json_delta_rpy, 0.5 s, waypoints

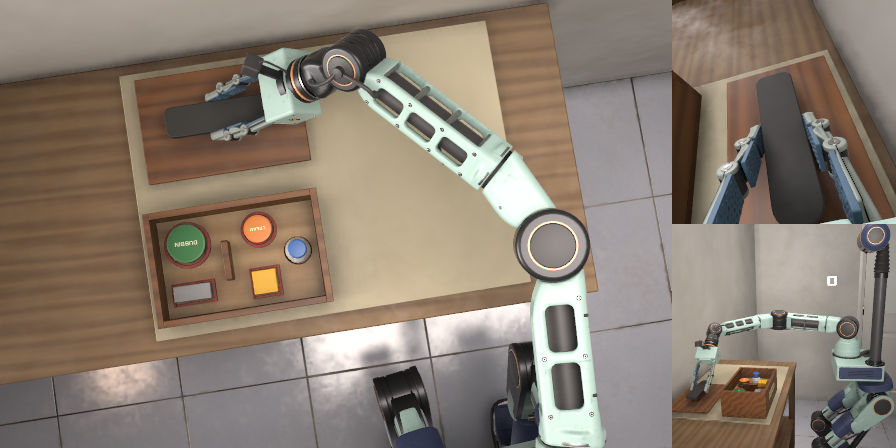R 693 335 62, 4 71 -70, 100 -6 -1, 47. Base. Camera 389 236 1406, 7 -3 -100, -22 -98 1

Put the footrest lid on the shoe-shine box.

{"arm": {"position": {"x": 0.0, "y": 0.0, "z": 37.0}, "rotation": {"roll": 0.0, "pitch": 0.1, "yaw": 0.0}, "grip": 0.27}, "base": {"forward": -0.1, "left": 0.1, "turn_left": 0.0}}
